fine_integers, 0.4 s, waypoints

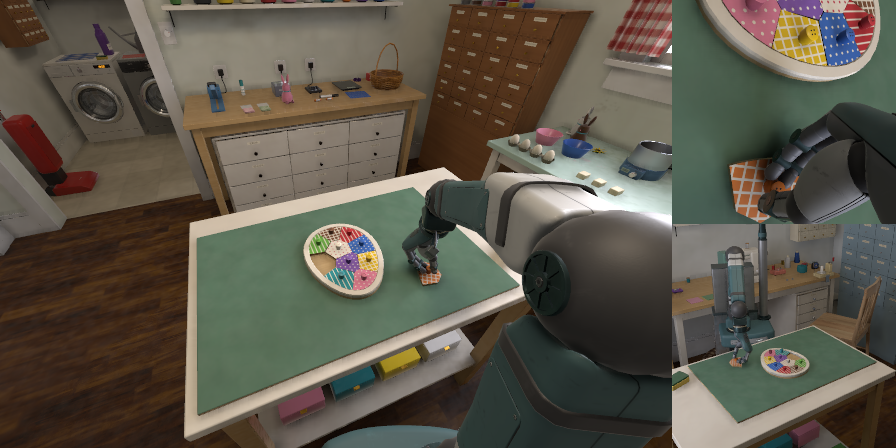R 473 -58 37, -18 -48 -86, 66 59 -46, 12, tips 14 32 125, 23 57 125, 7 60 125. Base. Camera 24 173 574, 75 0 -66, 0 -100 0
47299,-5810,3669,11464,27862,-8223,1155,1432,3197,12507,2326,5683,12458,678,6021,12496,0,0,0

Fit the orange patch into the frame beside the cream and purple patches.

47469,-5768,4234,13994,26819,-7191,2402,1466,2444,12473,2327,6434,12456,679,6689,12500,-11,0,2
